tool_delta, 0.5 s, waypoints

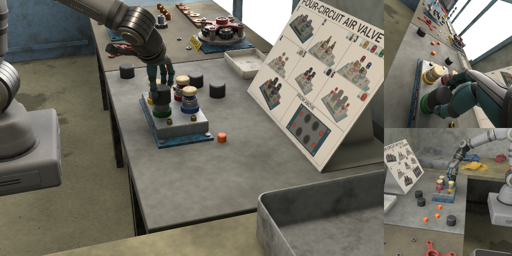R -85 454 1009, 1 100 0, 42 0 91, 40, tips 13 11 104, 20 63 106, 5 64 105. Base. Camera 562, -1 49 87, 100 2 0

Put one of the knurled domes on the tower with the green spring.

R500500505500500504485t501519497i499491498m500491497 B500500500
